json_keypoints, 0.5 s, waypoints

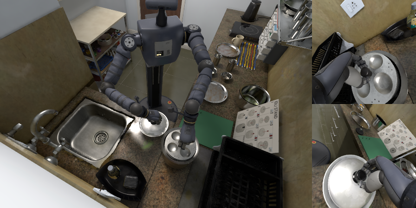R 495 -170 101, 0 0 -100, 0 100 0, 30, tips 15 25 124, 21 72 126, 3 68 125, -13 64 122, -27 66 109. L 731 -71 214, -1 0 -100, -90 43 0, 26, tips 15 -26 125, 24 -66 125, 7 -67 125, -10 -43 56, -22 -42 50. Base. Camera 1012 -303 1028, -56 16 -81, 26 96 1
{"right": {"points": [495.4, -169.6, 221.3, 494.8, -194.6, 101.3, 494.8, -144.6, 101.3], "thumb": [15.0, 25.2, 124.0], "index": [21.4, 72.4, 125.7], "middle": [3.2, 68.2, 125.1], "ring": [-12.7, 64.1, 121.5], "little": [-27.4, 65.8, 109.2]}, "left": {"points": [731.3, -70.7, 333.7, 709.9, -61.4, 213.8, 751.2, -80.8, 213.6], "thumb": [14.6, -25.8, 124.6], "index": [23.5, -66.3, 125.0], "middle": [7.0, -66.7, 125.4], "ring": [-10.0, -43.2, 55.6], "little": [-21.7, -41.6, 50.5]}, "base": [0.0, 0.0, 0.000]}

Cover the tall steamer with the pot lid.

{"right": {"points": [493.4, -169.2, 222.7, 493.5, -187.5, 102.8, 493.4, -151.6, 102.7], "thumb": [17.9, 51.8, 114.4], "index": [20.4, 53.1, 120.5], "middle": [4.0, 59.3, 122.2], "ring": [-12.7, 64.0, 121.5], "little": [-27.4, 65.6, 109.2]}, "left": {"points": [729.2, -71.8, 281.5, 714.8, -65.7, 161.5, 742.8, -78.9, 161.5], "thumb": [18.6, -55.8, 113.6], "index": [21.6, -50.6, 120.3], "middle": [6.3, -53.6, 120.1], "ring": [-10.1, -43.5, 55.4], "little": [-21.0, -40.8, 51.0]}, "base": [-0.1, 0.0, 0.000]}
